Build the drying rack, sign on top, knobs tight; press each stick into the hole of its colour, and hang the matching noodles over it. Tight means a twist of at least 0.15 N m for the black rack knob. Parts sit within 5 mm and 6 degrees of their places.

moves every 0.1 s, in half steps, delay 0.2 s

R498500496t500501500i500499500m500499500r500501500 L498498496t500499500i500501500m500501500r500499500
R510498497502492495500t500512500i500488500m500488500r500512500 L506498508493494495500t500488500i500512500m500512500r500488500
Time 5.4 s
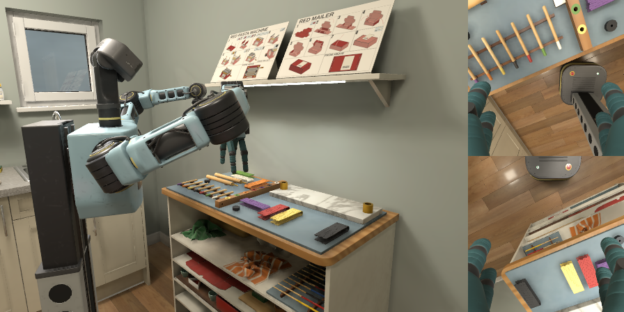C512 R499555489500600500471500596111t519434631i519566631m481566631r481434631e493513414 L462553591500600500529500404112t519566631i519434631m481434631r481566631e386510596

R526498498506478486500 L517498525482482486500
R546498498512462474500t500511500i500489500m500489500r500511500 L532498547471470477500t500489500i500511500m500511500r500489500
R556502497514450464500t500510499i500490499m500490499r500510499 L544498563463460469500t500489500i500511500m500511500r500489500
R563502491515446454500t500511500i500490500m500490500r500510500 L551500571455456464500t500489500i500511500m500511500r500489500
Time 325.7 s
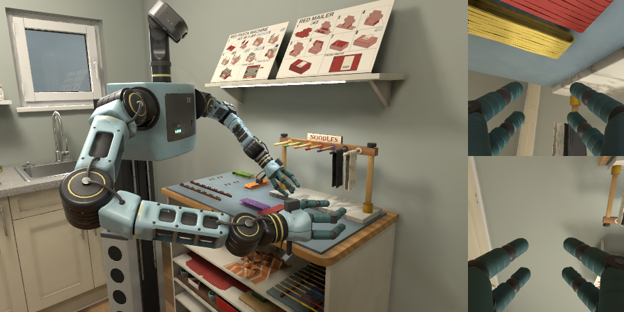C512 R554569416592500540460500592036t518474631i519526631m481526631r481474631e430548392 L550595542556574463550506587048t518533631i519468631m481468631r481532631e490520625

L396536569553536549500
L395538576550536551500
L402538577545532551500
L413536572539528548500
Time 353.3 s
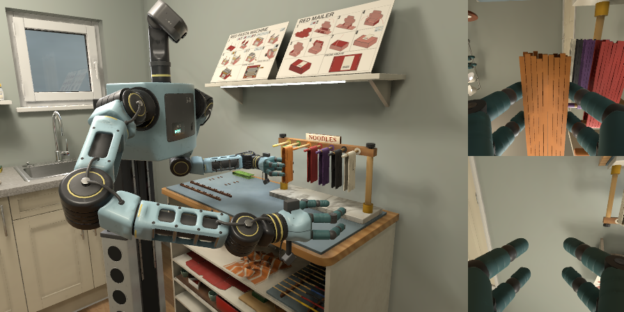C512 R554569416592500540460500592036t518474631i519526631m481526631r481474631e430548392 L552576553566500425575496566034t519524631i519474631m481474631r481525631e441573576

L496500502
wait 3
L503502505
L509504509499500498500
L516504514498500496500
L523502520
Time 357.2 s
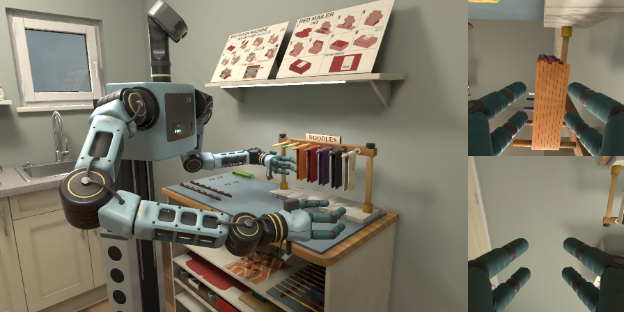C512 R554569416592500540460500592036t518474631i519526631m481526631r481474631e430548392 L558583576568517429571506570044t519531631i519471631m481471631r481530631e448571590

L443548539510464562500t500501500
L442546546509456558500e437458518
L445542556504450554500
L446538562502444548500
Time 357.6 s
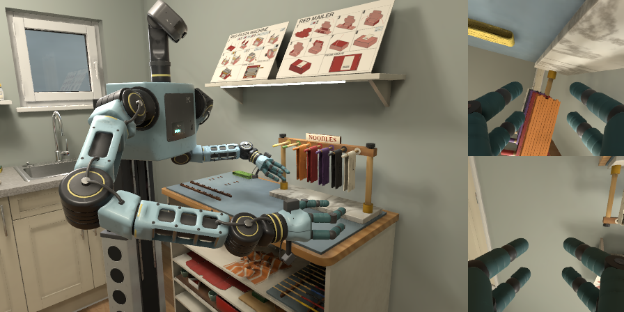C512 R554569416592500540460500592036t518474631i519526631m481526631r481474631e430548392 L549592582569548446549524584049t519532631i519468631m481468631r481532631e436562595

L446532571500440545500
L446528580498436541500
L448524588495434536500
L451522595495432531500
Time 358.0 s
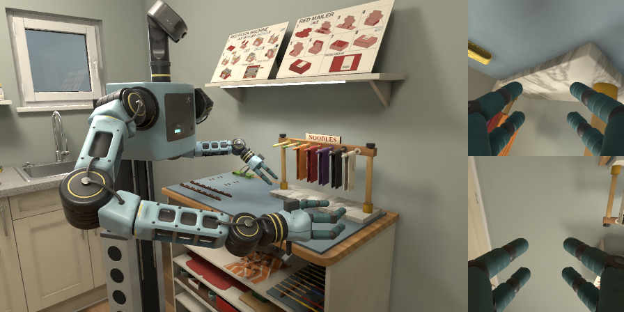C512 R554569416592500540460500592036t518474631i519526631m481526631r481474631e430548392 L539599595568567470509532594049t519533631i519468631m481468631r481532631e428558594

L454520601496430529500
L455516607498428528500
L457514612496426524500
L460512618495426522500
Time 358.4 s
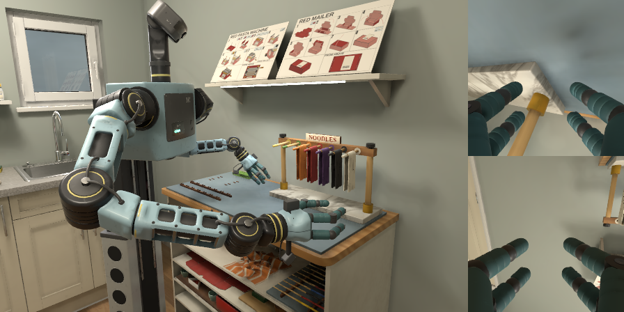C512 R554569416592500540460500592036t518474631i519526631m481526631r481474631e430548392 L531603612561579495465533588049t519533631i519468631m481468631r481532631e425558590

L462512621495426521500
L464510622494426519500
L468508621492424515500
L471506617490424512500
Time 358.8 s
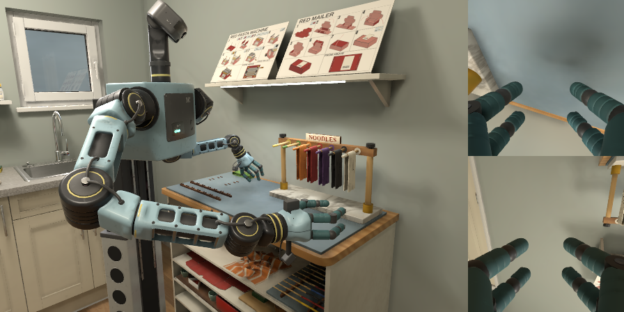C512 R554569416592500540460500592036t518474631i519526631m481526631r481474631e430548392 L524605634548586517427528562049t519533631i519468631m481468631r481532631e429562590

L473506613487424509500e557516530
L479504611486426507500e563510538
L482504607484426508500
L482504605481428512500
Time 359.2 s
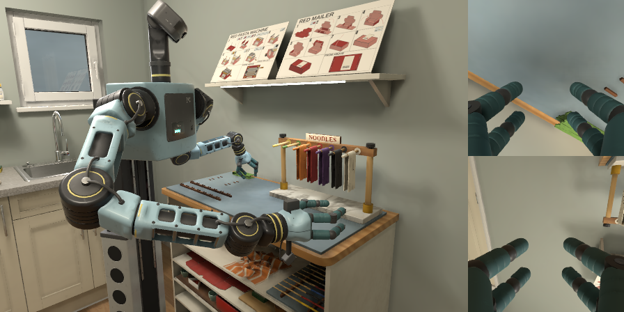C512 R554569416592500540460500592036t518474631i519526631m481526631r481474631e430548392 L519606654532590529406526521049t519533631i519468631m481468631r481532631e439565594

L486504598476430514500
L490504588470432515500
L491502576466434512500
L494502565462436510500
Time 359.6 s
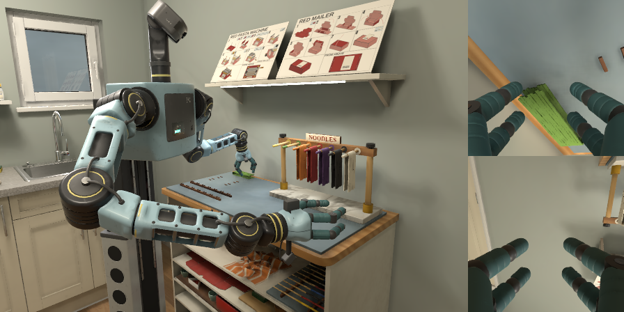C512 R554569416592500540460500592036t518474631i519526631m481526631r481474631e430548392 L515607672513596526404519477049t519533631i519468631m481468631r481532631e454563605

L495500554462440510500
L497500544465448506500
L496498529475462503500
L498498514486480503500
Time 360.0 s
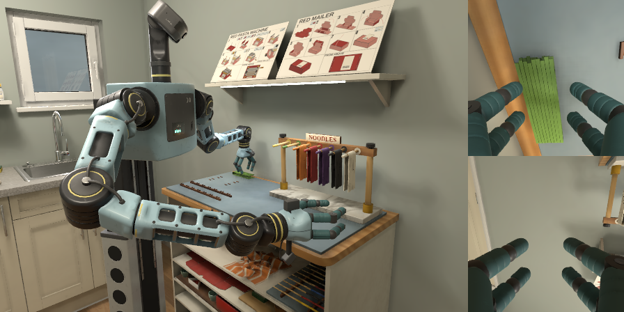C512 R554569416592500540460500592036t518474631i519526631m481526631r481474631e430548392 L514608682501600506419504442049t519533631i519468631m481468631r481532631e471552616

L497496504
hold
hold
hold
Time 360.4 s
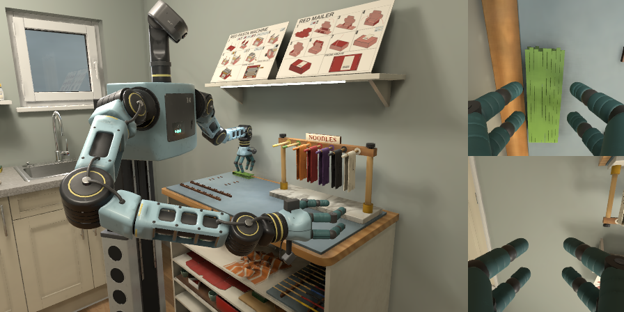C512 R554569416592500540460500592036t518474631i519526631m481526631r481474631e430548392 L514608684499600500424499434049t519533631i519468631m481468631r481532631e476547619

hold
hold
L499498498
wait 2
L499506498501500497500
L501514497
L504524498501502497500
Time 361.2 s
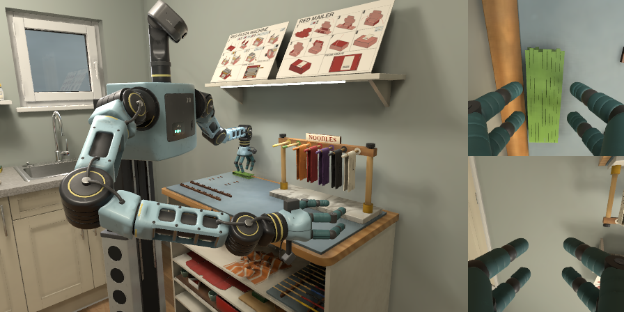C512 R554569416592500540460500592036t518474631i519526631m481526631r481474631e430548392 L514608684499600500424499435049t519533631i519468631m481468631r481532631e476547618

L501530497
L499530498
L497526499t500495500i500505500m500505500r500495500e504492504
L497516499
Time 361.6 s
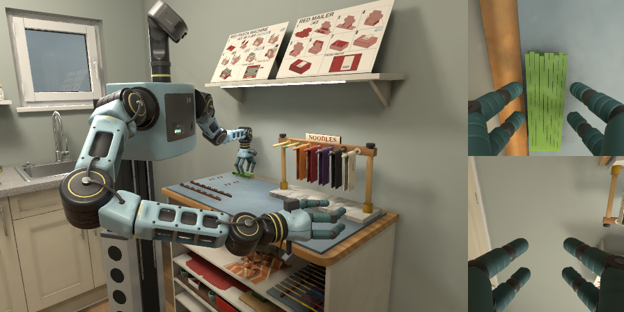C512 R554569416592500540460500592036t518474631i519526631m481526631r481474631e430548392 L515612684500600500424500435049t519533631i519468631m481468631r481532631e477547618

Lt500495500
Lt500495500i500505500m500505500r500495500
Lt500495500i500505500m500505500
Lt500499500i500501500m500501500r500499500
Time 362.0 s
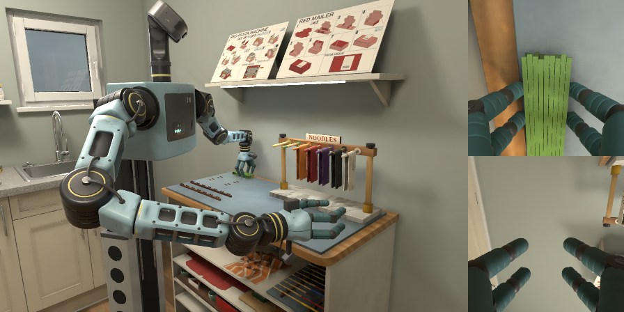C512 R554569416592500540460500592036t518474631i519526631m481526631r481474631e430548392 L515615684500600500424500435040t519528631i519472631m481472631r481528631e477547618

Lt500497499i500506499m500506499r500495499
Lt500495498i500509498m500509498r500492498
L497496499
L497482499m500508498
L499466498502502499500
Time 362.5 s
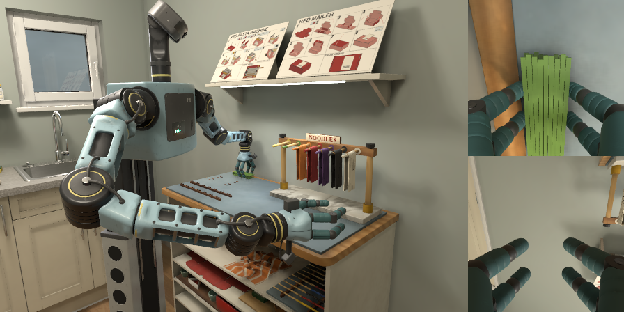C512 R554569416592500540460500592036t518474631i519526631m481526631r481474631e430548392 L515615684501600500424501435036t519526631i519474631m481474631r481526631e477547618

L501456493506512499500
L503454487514524497500
L505462478522542496500
L508472471530554494500
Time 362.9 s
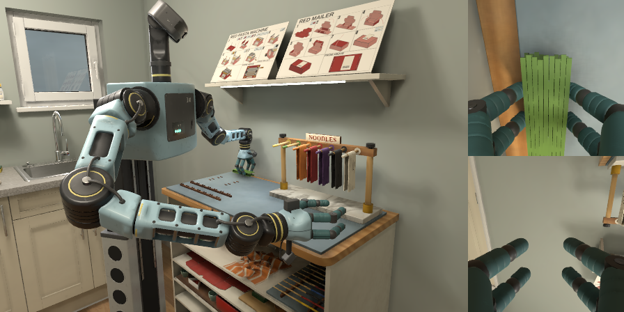C512 R554569416592500540460500592036t518474631i519526631m481526631r481474631e430548392 L515610684501600503421502438036t519526630i519474631m481474631r481526631e472549618

L510482466534564492500
L510486462534568492500
L511486459531570491500
L513486454530572492500
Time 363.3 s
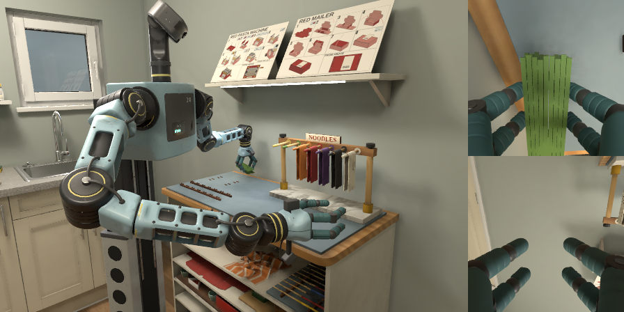C512 R554569416592500540460500592036t518474631i519526631m481526631r481474631e430548392 L517605679508598520406514469036t519526630i519474631m481474631r481526631e459556612

L515484448527574491500
L514484442522576491500
L513484436520576490500
L513484431519576488500
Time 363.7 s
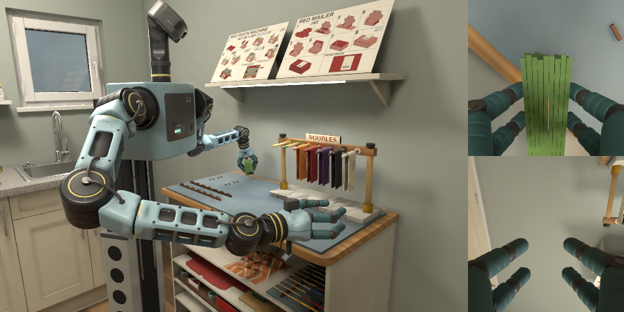C512 R554569416592500540460500592036t518474631i519526631m481526631r481474631e430548392 L520603671523592530403520515036t519526630i519474631m481474631r481526631e446558606

L516484423520574486500
L516484414518574482500
L516484405517574480500
L515482399515574477500
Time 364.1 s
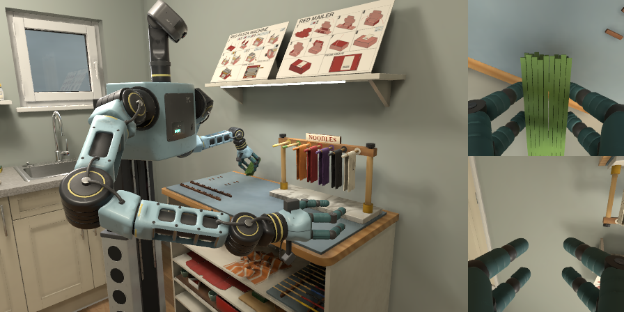C512 R554569416592500540460500592036t518474631i519526631m481526631r481474631e430548392 L523600659543587526422521558036t519526630i519474631m481474631r481526631e435558601

L515482390514574475500
L515482386514574475500
L516482378514574473500
L515480372513574471500e472502462
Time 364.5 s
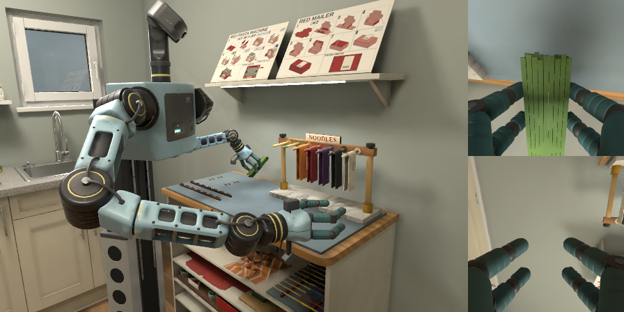C512 R554569416592500540460500592036t518474631i519526631m481526631r481474631e430548392 L527597640562578511458521588036t519526630i519474631m481474631r481526631e426556594

L515478368512572470500e484516454
L516476365509572469500e492518457
L519474361506572463500
L520472359503570461500
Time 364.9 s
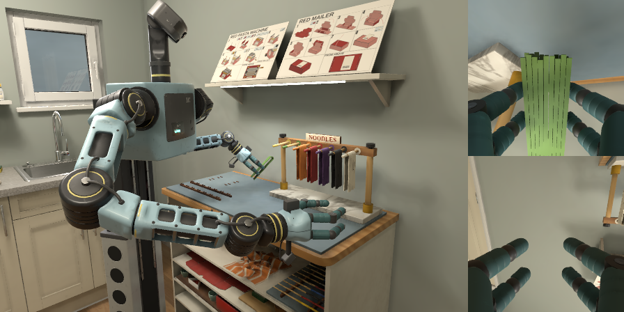C512 R554569416592500540460500592036t518474631i519526631m481526631r481474631e430548392 L530593617574566488503515599036t519526630i519474631m481474631r481526631e422557587

L520468359496566455500
L520464359490562452500
L520460361482556446500
L523458366477550444500
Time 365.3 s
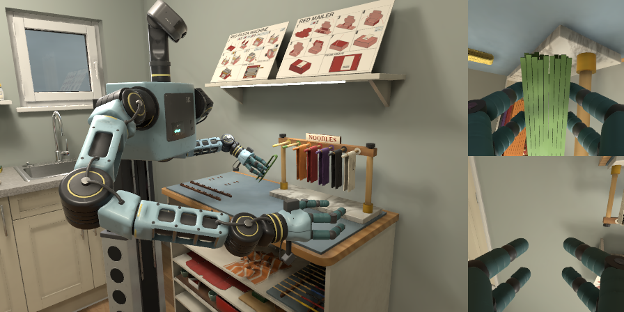C512 R554569416592500540460500592036t518474631i519526631m481526631r481474631e430548392 L534587592577549458545507589036t519526630i519474631m481474631r481526630e423560582

L525458383473542446500
L527462402472534452500
L527472438475524463500
L526482467483516475500
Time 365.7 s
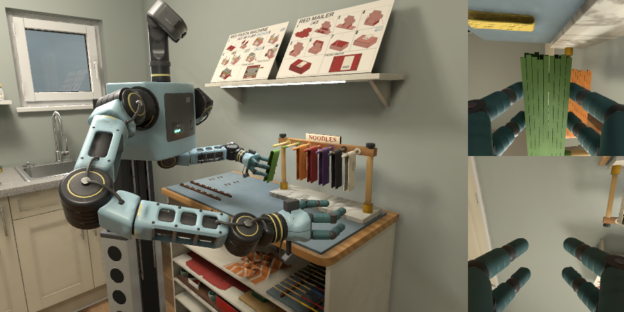C512 R554569415592500540460500592036t518474631i519526631m481526631r481474631e430548392 L538579568571517432569498572036t519526630i519474631m481474631r481526630e429567576

L518490491
L508496498496504496500
hold
hold
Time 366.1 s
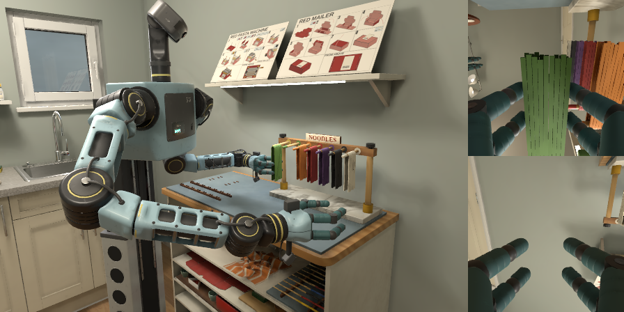C512 R554570416592500540460500592036t518474631i519526631m481526631r481474631e430548392 L542576562566500425575494566036t519526630i519474631m481474631r481526630e435570575

hold
hold
L497500504
L498502505
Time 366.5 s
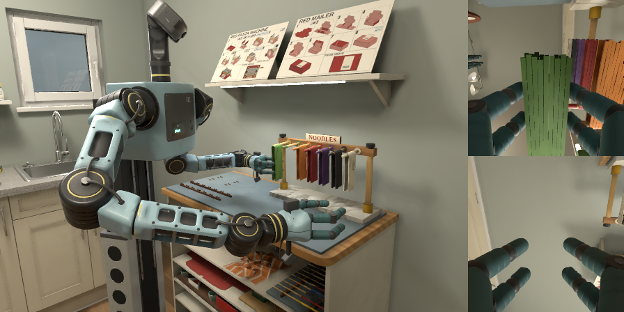C512 R554570415592500540460500592036t518474631i519526631m481526631r481474631e430548392 L543576562566500425575495566036t519526630i519474631m481474631r481526630e435570575

hold
hold
hold
L503500505
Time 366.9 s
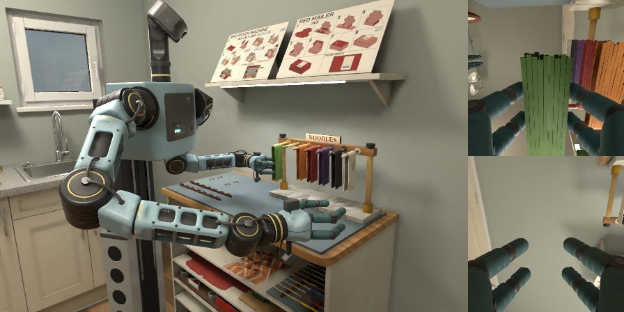C512 R554569416592500540460500592036t518474631i519526631m481526631r481474631e430548392 L543576562566500425575495566036t519526630i519474631m481474631r481526630e436570575

L505502511
L513502518499500498500
L518502522
L528500529
L535498534
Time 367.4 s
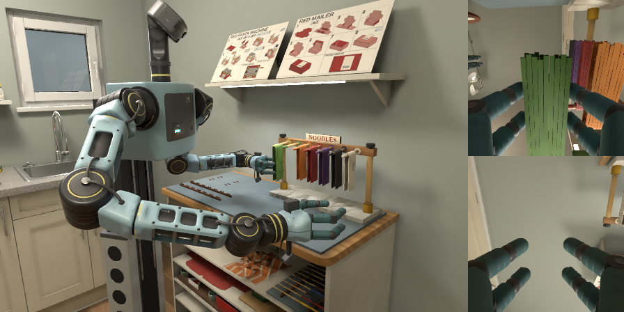C512 R554569415592500540460500592036t518474631i519526631m481526631r481474631e430548392 L544577564566499425575495566036t519526630i519474631m481474631r481526630e438571577

L542498540
L546498544
L546498544
L544498541
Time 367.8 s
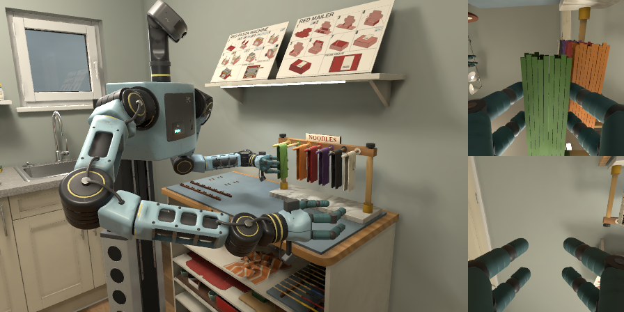C512 R554569416592500540460500592036t518474631i519526631m481526631r481474631e430548392 L551577570566499424575495565036t519526630i519474631m481474631r481526630e446572582

L536502533
L525504523
L513504513
hold
